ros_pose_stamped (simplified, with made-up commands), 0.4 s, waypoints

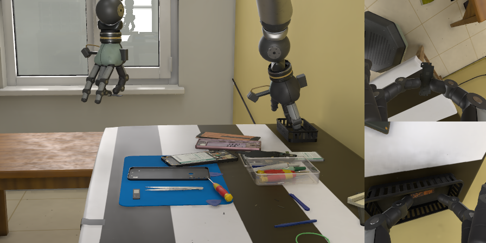R 727 -170 729, 43 3 -90, 51 81 27, 42, tips 0 -31 145, 23 97 134, 0 29 147, -23 99 133. L 418 223 788, 1 0 -100, 95 32 1, 13, tips 0 16 128, 23 -91 138, 0 -14 131, -23 -91 138. Base. Camera -399 -1029 1051, 64 74 -22, 76 -65 0
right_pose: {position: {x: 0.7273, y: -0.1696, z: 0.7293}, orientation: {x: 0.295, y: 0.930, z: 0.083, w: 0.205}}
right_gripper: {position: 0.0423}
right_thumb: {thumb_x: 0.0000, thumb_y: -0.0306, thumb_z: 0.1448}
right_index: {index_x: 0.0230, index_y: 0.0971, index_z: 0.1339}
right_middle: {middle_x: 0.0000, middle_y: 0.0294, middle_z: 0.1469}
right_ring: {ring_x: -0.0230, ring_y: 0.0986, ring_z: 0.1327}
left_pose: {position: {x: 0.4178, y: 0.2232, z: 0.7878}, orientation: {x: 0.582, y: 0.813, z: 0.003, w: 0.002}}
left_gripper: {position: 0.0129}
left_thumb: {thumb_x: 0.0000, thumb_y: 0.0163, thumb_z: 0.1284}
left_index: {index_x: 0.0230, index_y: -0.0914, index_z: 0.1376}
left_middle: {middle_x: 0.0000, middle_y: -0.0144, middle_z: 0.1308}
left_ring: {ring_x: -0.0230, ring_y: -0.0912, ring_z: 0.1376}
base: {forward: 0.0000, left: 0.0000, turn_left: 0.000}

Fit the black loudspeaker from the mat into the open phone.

right_pose: {position: {x: 0.7254, y: -0.1695, z: 0.7743}, orientation: {x: 0.295, y: 0.930, z: 0.083, w: 0.205}}
right_gripper: {position: 0.0427}
right_thumb: {thumb_x: 0.0000, thumb_y: -0.0309, thumb_z: 0.1452}
right_index: {index_x: 0.0230, index_y: 0.1017, index_z: 0.1294}
right_middle: {middle_x: 0.0000, middle_y: 0.0294, middle_z: 0.1470}
right_ring: {ring_x: -0.0230, ring_y: 0.1022, ring_z: 0.1296}
left_pose: {position: {x: 0.4180, y: 0.2231, z: 0.7882}, orientation: {x: 0.579, y: 0.815, z: 0.006, w: 0.002}}
left_gripper: {position: 0.0000}
left_thumb: {thumb_x: 0.0000, thumb_y: 0.0144, thumb_z: 0.1283}
left_index: {index_x: 0.0230, index_y: -0.0916, index_z: 0.1372}
left_middle: {middle_x: 0.0000, middle_y: -0.0122, middle_z: 0.1297}
left_ring: {ring_x: -0.0230, ring_y: -0.0909, ring_z: 0.1378}
